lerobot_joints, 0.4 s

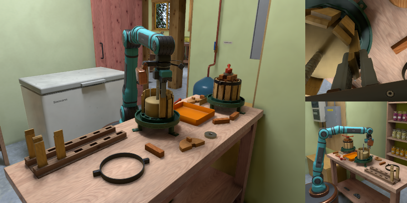R joints -23 8 87 0 84 93, 691 267 208, 0 0 -100, 94 34 0, 13. Base. Camera 1661 273 500, -95 -5 -32, -6 100 0
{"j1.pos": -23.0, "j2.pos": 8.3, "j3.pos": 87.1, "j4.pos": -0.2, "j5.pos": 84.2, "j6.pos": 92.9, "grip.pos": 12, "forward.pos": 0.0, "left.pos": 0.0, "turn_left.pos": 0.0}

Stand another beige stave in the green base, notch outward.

{"j1.pos": -23.0, "j2.pos": 8.5, "j3.pos": 89.7, "j4.pos": -0.2, "j5.pos": 81.5, "j6.pos": 92.9, "grip.pos": 0, "forward.pos": 0.0, "left.pos": 0.0, "turn_left.pos": 0.0}
